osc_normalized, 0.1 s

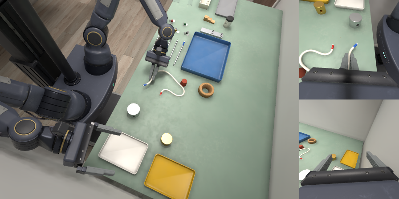R 385 -310 255, 93 15 -34, 24 -94 24, 110. L 388 102 48, -5 -67 -74, -100 7 0, 7. Camera 485 -357 764, -9 42 -90, 95 30 4

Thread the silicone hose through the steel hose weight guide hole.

[-0.003, 0.000, 0.001, 0.000, 0.000, 0.000, -1.00, -0.043, -0.047, 0.006, -0.004, 0.005, 0.157, 1.00]
